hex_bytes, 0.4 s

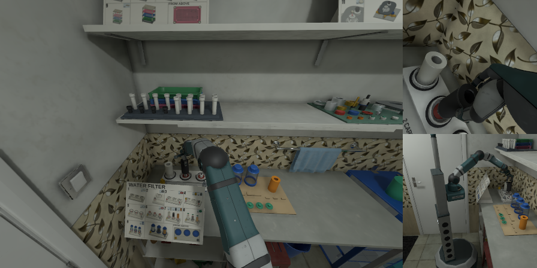R -123 661 735, 0 100 0, -34 0 94, 32, tips 15 15 124, 15 78 125, 6 45 63. Base. Camera 847, 0 50 86, 100 0 0

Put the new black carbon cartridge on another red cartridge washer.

801801832800800800D47800800800800800800800800800800800800
